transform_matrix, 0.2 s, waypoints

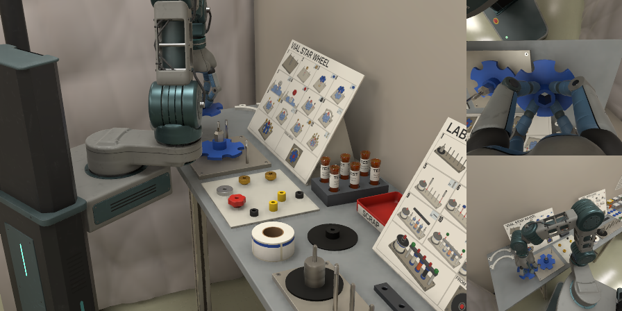R 410 60 122, 1 0 -100, 96 27 1, 32, tips 0 -24 157, 25 0 157, 0 27 157, -26 0 157. Base. Camera -757 -1177 687, 66 63 -40, 68 -73 -4
matrix: -0.273 0.962 0.010 0.410 0.962 0.273 0.005 0.060 0.002 0.011 -1.000 0.122; gripper: 0.032; thumb: 0.000 -0.024 0.157; index: 0.025 0.000 0.157; middle: 0.000 0.027 0.157; ring: -0.026 0.000 0.157
base: 0.000 0.000 0.000

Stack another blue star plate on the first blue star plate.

matrix: -0.280 0.960 0.003 0.389 0.960 0.280 -0.001 0.006 -0.002 0.003 -1.000 0.143; gripper: 0.017; thumb: 0.000 -0.012 0.152; index: 0.008 0.001 0.149; middle: 0.000 0.008 0.148; ring: -0.008 0.001 0.149
